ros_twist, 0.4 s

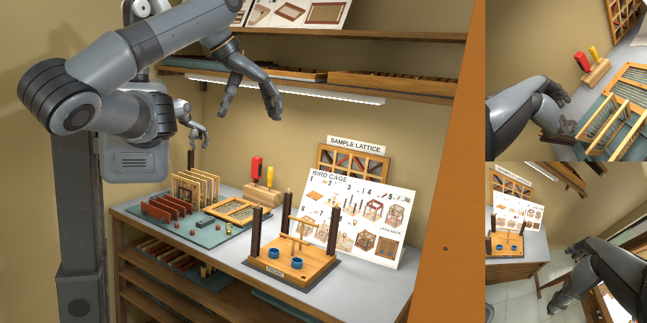R 301 -241 1441, 0 0 -100, 100 0 0, 96, tips 17 -13 122, 29 106 123, 6 107 125, -18 107 121. L 301 719 1109, 4 -2 -100, -93 -37 -3, 38, tips 17 -19 124, 26 -74 125, 6 -74 125, -13 -40 66. Camera 94 -1093 1588, 22 93 -29, 98 -21 6

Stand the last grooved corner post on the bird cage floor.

right_twist: {linear: {x: 0.000, y: 0.000, z: 0.000}, angular: {x: 0.00, y: 0.00, z: 0.00}}
right_gripper: {position: 0.096}
right_thumb: {thumb_x: 0.000, thumb_y: 0.000, thumb_z: 0.000}
right_index: {index_x: 0.000, index_y: 0.000, index_z: 0.000}
right_middle: {middle_x: 0.000, middle_y: 0.000, middle_z: 0.000}
right_ring: {ring_x: 0.000, ring_y: 0.000, ring_z: 0.000}
left_twist: {linear: {x: -0.052, y: 0.213, z: 0.019}, angular: {x: 0.01, y: 0.07, z: 0.59}}
left_gripper: {position: 0.038}
left_thumb: {thumb_x: 0.000, thumb_y: 0.000, thumb_z: 0.000}
left_index: {index_x: 0.000, index_y: 0.000, index_z: 0.000}
left_middle: {middle_x: 0.000, middle_y: 0.000, middle_z: 0.000}
left_ring: {ring_x: 0.000, ring_y: 0.000, ring_z: 0.000}
